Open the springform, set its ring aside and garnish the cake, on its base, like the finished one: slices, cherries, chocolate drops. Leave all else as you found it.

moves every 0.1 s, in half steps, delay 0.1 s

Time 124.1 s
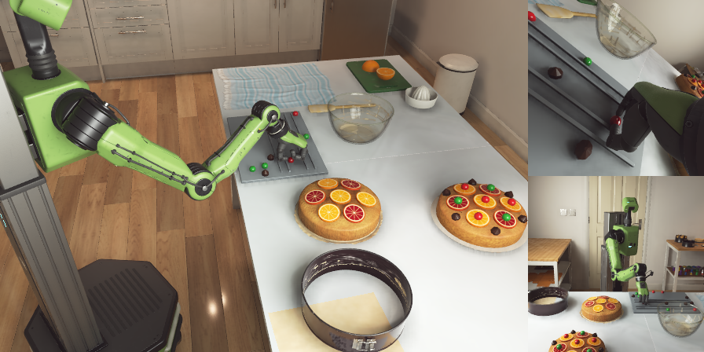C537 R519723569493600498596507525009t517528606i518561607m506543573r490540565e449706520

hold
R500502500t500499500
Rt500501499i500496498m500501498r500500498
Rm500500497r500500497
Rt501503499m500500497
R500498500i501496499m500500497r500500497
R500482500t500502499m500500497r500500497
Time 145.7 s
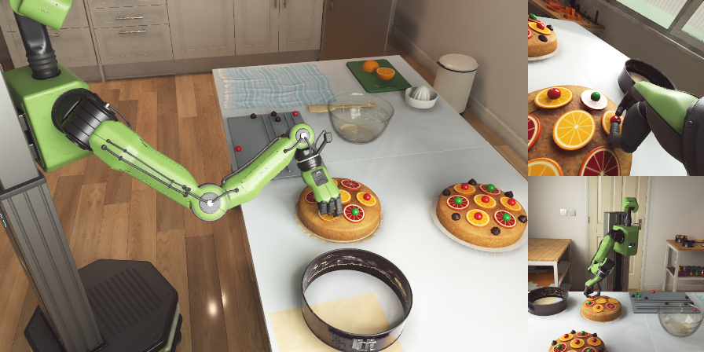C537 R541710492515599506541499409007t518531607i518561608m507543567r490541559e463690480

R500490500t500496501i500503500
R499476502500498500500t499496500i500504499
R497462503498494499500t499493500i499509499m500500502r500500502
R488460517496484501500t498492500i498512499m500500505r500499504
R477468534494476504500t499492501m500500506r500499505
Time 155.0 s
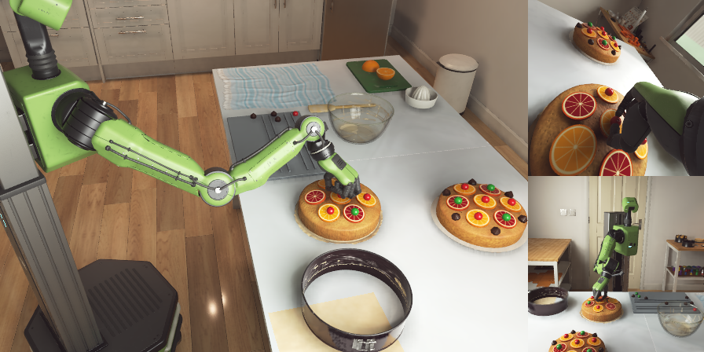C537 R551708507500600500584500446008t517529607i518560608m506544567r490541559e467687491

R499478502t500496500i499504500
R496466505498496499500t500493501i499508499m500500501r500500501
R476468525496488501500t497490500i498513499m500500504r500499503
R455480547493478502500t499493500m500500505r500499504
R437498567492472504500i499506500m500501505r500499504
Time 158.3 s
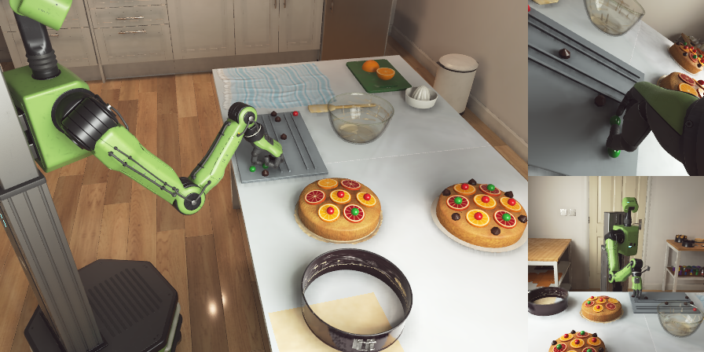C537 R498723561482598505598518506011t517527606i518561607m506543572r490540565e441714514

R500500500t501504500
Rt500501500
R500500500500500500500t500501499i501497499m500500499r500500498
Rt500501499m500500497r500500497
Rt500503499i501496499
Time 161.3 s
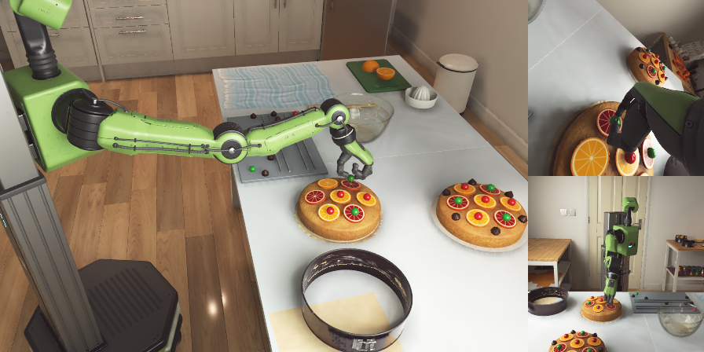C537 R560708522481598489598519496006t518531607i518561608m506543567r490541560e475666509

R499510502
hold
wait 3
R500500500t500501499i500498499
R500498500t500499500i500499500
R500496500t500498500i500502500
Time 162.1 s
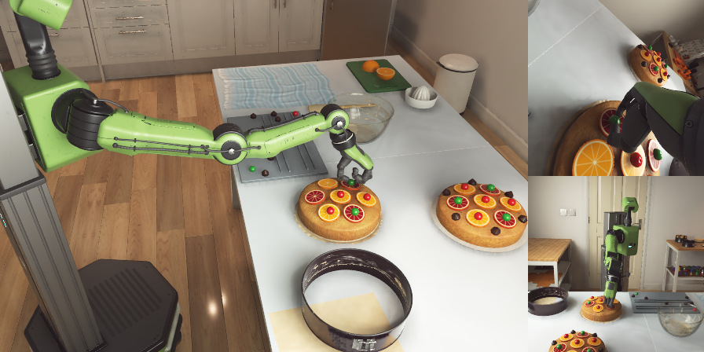C537 R560710522481598489598518496006t518531607i518561608m506543567r490541560e475667510

R498490499t500497501i500503500
R497476501t500496500i500506500
R497464503499496497500t499490500i498513500m500500504r500499503
R486460508496494494500t499491500m500500505r500499504
R471468515492492493500t499493501m500500506r500499505
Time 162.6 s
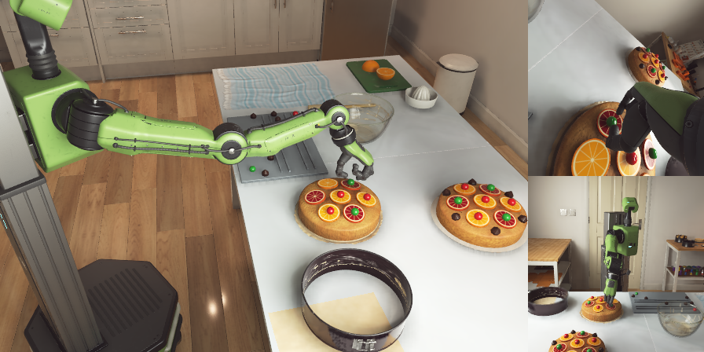C537 R560704522483598488599517498019t517523607i517571608m506543569r490541561e474668509

R453486523491494490500t500498499
R441500527492494486500t500499499r500500502
R428510533495494485500
R420510539498494487500m500500501
R410512544503494486500
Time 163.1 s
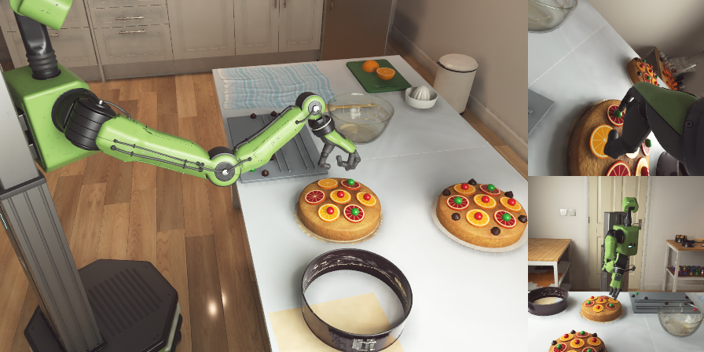C537 R546703529495598481600506503026t517518606i516575608m506543573r490540566e466689505

R403512545507494488500
R397514548510494489500
R399512548514494492500
R399514550517492494500
R399516550518492496500
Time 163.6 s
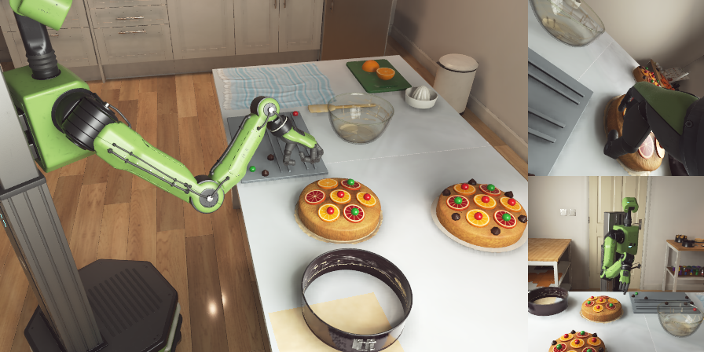C537 R521706540507599489599494508026t517518606i516575608m506543574r490540566e453706501

R399522550517486500500
R403524550513480500500
R409530546508474501500
R419530541504470501500
R437526532502474501500
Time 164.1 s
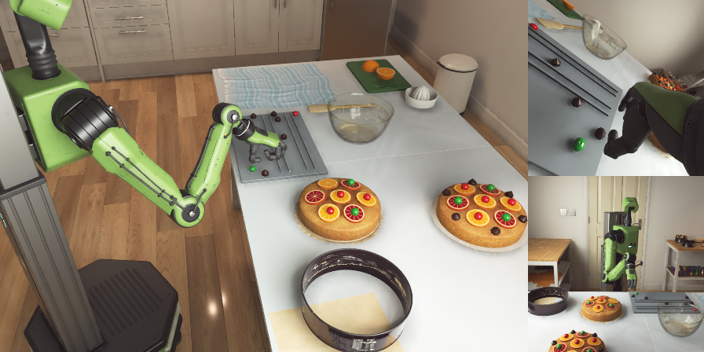C537 R496712552509600502597491524026t517518606i516575608m506543574r490540566e437718503

R458518523500482500500
R478512513499490502500
R494506506
R499504502
hold
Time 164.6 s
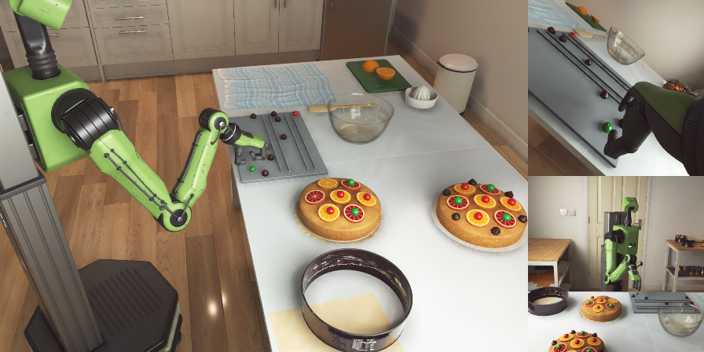C537 R489716556508600502593491535026t517518606i516575608m506543574r490540566e432721504

hold
hold
R499514502t500508500i501491500
R499530502500498500500t501512500i502488500
R498534499i502488500
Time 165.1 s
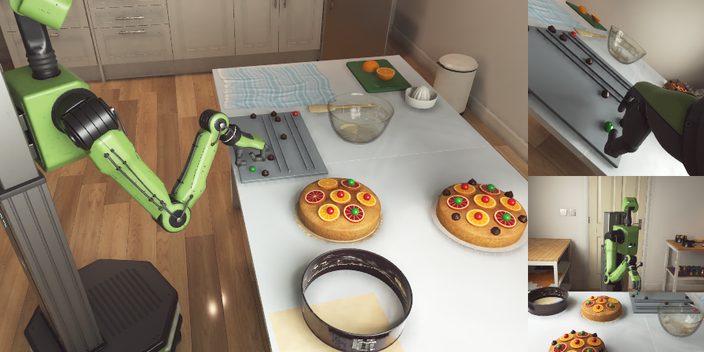C537 R489719557508600503593492536016t517524607i517568608m506543574r490540566e430722503

R498528499500498500500i501494500
R499518502t500504500i500497500
R499510502t499494500i500498499m500500499
R500504500t499496499i500495498m500500497r500500497
Rt500498499
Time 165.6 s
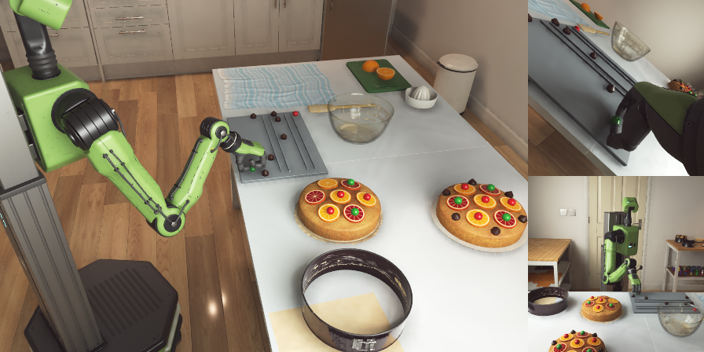C537 R488723557508600503593492537010t517527606i518560607m506543573r490540565e427723501

Ri500497499m500500497r500500497
Ri500497499m500500497r500500497
Rt500502499m500500497
Rm500500497r500501498
Ri501496499m500501498r500501498
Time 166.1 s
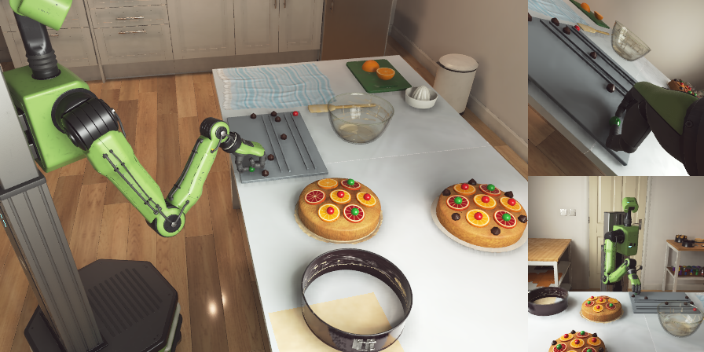C537 R488723556508600503593492537008t517528606i518559607m506543568r490541560e427723501

Rm500501498
R500498500r500501499
R500482500501500498500
R500460500501500496500
R503430497499502496500
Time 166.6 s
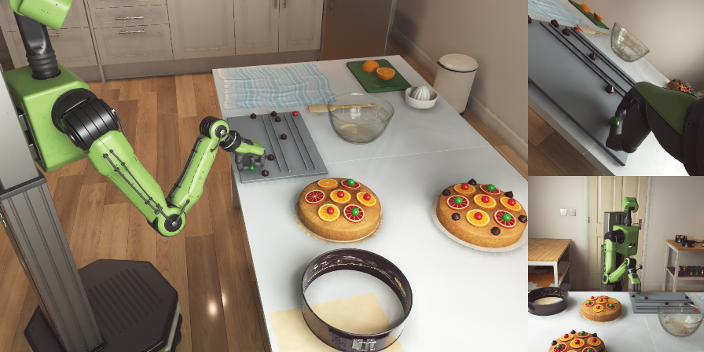C537 R489719556509600503593490537009t517528606i519558608m506544566r490542559e429723502

R510412489499506496500
R527414472499518496500
R542432454499528497500
R555460441498534499500
R559482436498536499500
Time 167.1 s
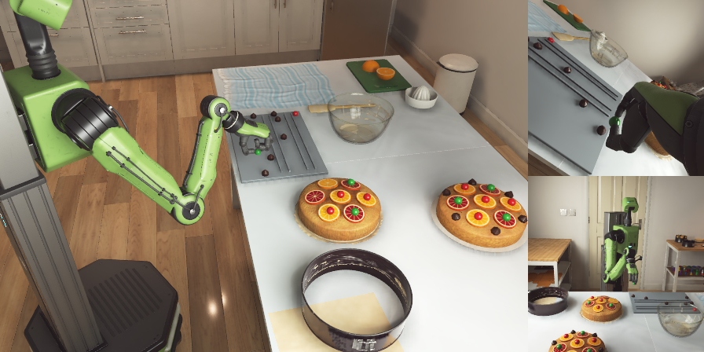C537 R497701548512599500597488520009t517528606i519558608m506544566r490542559e445713503

R559496436498538499500
R557500436500538500500
R557500438500538500500
R557500438503538499500
R557500438503536497500
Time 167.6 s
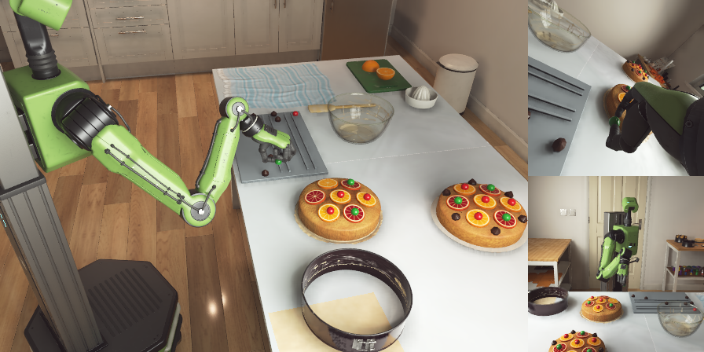C537 R512701532511599497598488486009t517528606i519558608m506544566r490542559e453706491

R557500436504536495500
R557498436504536495500
R557498438506536496500
R554500439506536494500
R552504440508534495500
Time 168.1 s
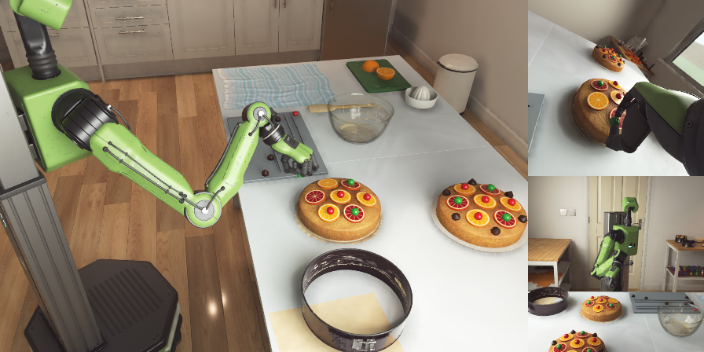C537 R527701516514599498588486455009t517528606i519558608m506544566r490542559e458699483

R542520449506528494500
R533538463506520496500
R516544478503510499500
R505538491
R499522497
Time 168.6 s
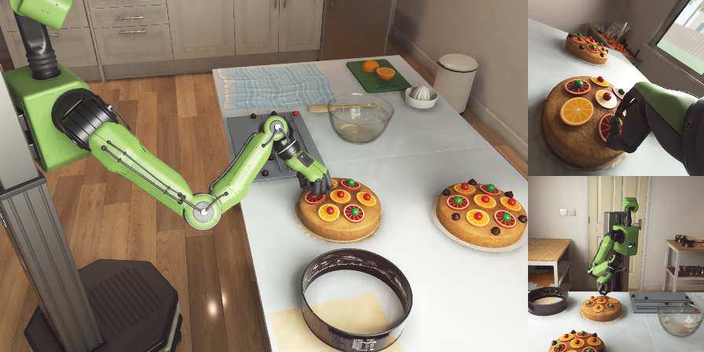C537 R534709508516599499580487441009t517528606i519558608m506544566r490542559e457698478

hold
hold
hold
Rt500501500i500498499
R500498500t501500500i500499500
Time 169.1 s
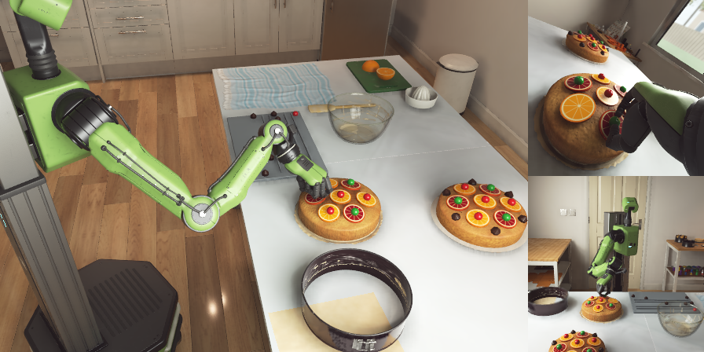C537 R534710508516599499580486441009t517528606i519558608m506544566r490542559e456698478

R499494502t500498500i500502500
R499490502t499497500i500503500
R500482500t499495501i499507500m500500501r500500501
R500470500t498489502i498516500m500499504r500499504
R500454500500502500500t499491501m500500506r500499505
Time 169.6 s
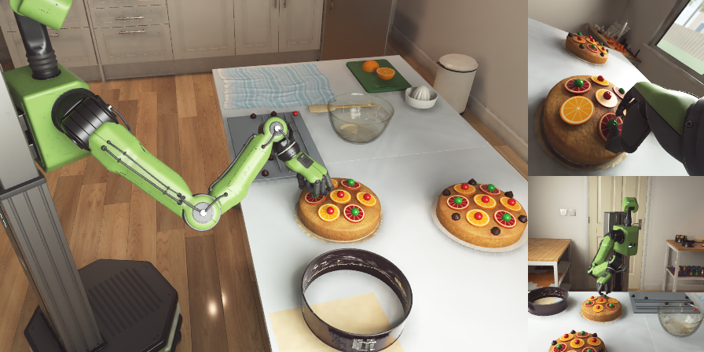C537 R534706508516599499580486441019t517521607i518567608m506544568r490542560e458697479

R500446500t499496499m500500506r500499505
R500450500500502500500r500499503
R498462499t500501499i499501500m500500502
R498478499r500500501
Rr500500501
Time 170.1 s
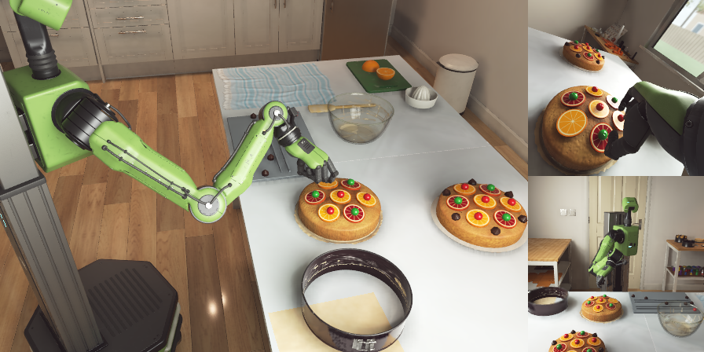C537 R534695508516599499579486440028t516517607i516576608m506544574r490540565e461693481

hold
hold
B504500499
B517500495
B533500490
R507504505500500500500 B546499485
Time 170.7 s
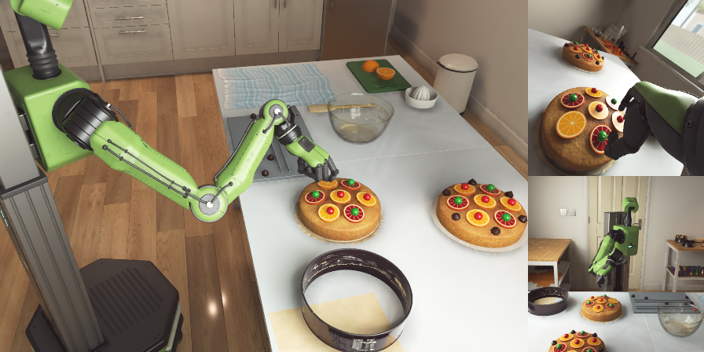C537 R536695509517599499578486439028t516517607i516576608m506544574r490540566e466693484

B550499484
B545499486
B532500491
B515500496
hold
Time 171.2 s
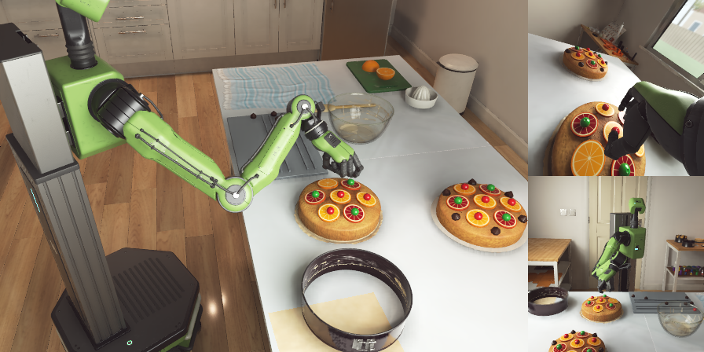C537 R553696515516599498575486436028t516517607i516576608m506544574r490540566e479693491

hold
hold
hold
hold
hold
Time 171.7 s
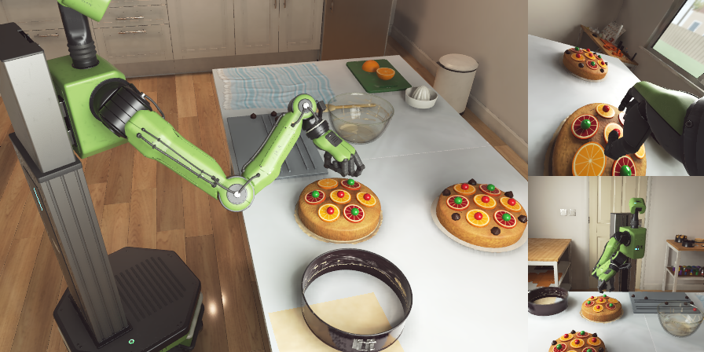C537 R553695514516599498575486436028t516517607i516576608m506544574r490540566e479693491

hold
R497502518501496502500t500501500i500499500
R495504536502490507500
R490506562505482512500
R486508579506474514500
